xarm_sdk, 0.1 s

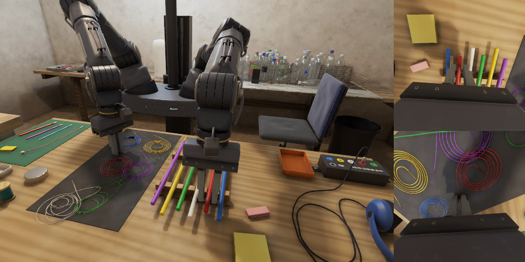R 538 -22 13, 0 1 -100, 89 -45 0, 8. L 712 289 40, 17 -1 -98, -2 -100 0, 18. Camera 1067 322 368, -89 -15 -44, -18 98 2
right.set_servo_cartesian([537.9, -21.5, 12.7, -180.0, -0.3, 63.5])
right.set_gripper_position(65)
left.set_servo_cartesian([711.8, 289.3, 39.9, 179.8, -10.0, -1.0])
left.set_gripper_position(139)

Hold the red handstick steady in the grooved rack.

right.set_servo_cartesian([538.2, -21.8, 10.6, -179.9, -0.4, 63.5])
right.set_gripper_position(71)
left.set_servo_cartesian([712.0, 289.1, 26.4, 180.0, -10.2, -1.0])
left.set_gripper_position(144)
